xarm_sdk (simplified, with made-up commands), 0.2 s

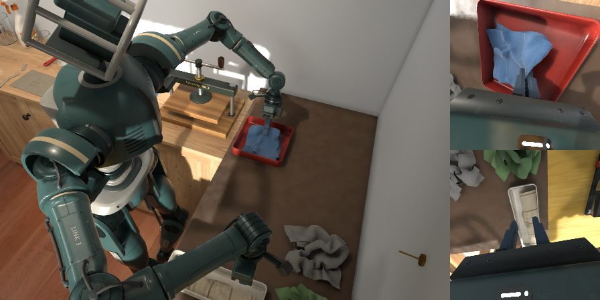R 476 -214 197, -1 0 -100, 1 -100 0, 31. L 378 423 49, -1 -41 -91, 5 91 -41, 4. Base. Camera 529 -540 1017, -21 63 -75, 95 33 1
right.set_servo_cartesian([476.0, -214.3, 197.1, 179.8, 0.5, 0.7])
right.set_gripper_position(238)
left.set_servo_cartesian([378.3, 422.9, 48.7, -155.9, 0.7, 177.5])
left.set_gripper_position(29)
base.move(0.0, 0.0, 0.0)

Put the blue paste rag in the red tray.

left.set_servo_cartesian([378.4, 438.3, 37.5, -153.4, 1.1, 177.5])
left.set_gripper_position(24)
base.move(-0.2, 0.0, 0.0)
